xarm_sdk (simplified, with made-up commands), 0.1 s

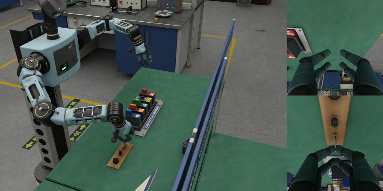R 566 -232 62, 0 38 -92, -100 -1 0, 0, tips 18 -5 129, 19 6 130, -19 5 130, -19 -4 130. L 454 361 162, 41 2 -91, -5 100 0, 21, tips 19 19 131, 19 -19 131, -19 -19 131, -19 19 131. Base. Camera 1017 -1133 939, -31 78 -54, 93 36 -1
right.set_servo_cartesian([566.2, -231.7, 62.1, -180.0, 22.5, -89.5])
right.set_gripper_position(0)
right.move_thumb(18.3, -4.7, 129.3)
right.move_index(18.6, 6.5, 130.2)
right.move_middle(-18.6, 4.7, 130.0)
right.move_ring(-18.6, -4.5, 130.0)
left.set_servo_cartesian([453.7, 361.1, 161.6, -180.0, 24.0, -177.0])
left.set_gripper_position(162)
left.move_thumb(18.8, 18.8, 130.8)
left.move_index(18.6, -18.7, 130.7)
left.move_middle(-18.6, -19.1, 130.9)
left.move_ring(-18.6, 19.2, 131.1)
base.move(0.0, 0.0, 0.0)

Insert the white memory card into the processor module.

right.set_servo_cartesian([566.2, -230.8, 64.3, -180.1, 22.5, -89.5])
right.move_thumb(18.4, 20.4, 111.4)
right.move_index(18.6, -32.2, 97.3)
right.move_middle(-18.6, -32.7, 97.2)
right.move_ring(-18.6, 32.9, 97.1)
left.set_servo_cartesian([453.8, 361.2, 161.5, -180.0, 24.0, -177.0])
left.set_gripper_position(160)
left.move_thumb(18.8, 18.1, 131.0)
left.move_index(18.6, -18.8, 130.7)
left.move_middle(-18.6, -19.2, 130.8)
left.move_ring(-18.6, 18.7, 131.9)
base.move(0.2, 0.2, 0.0)
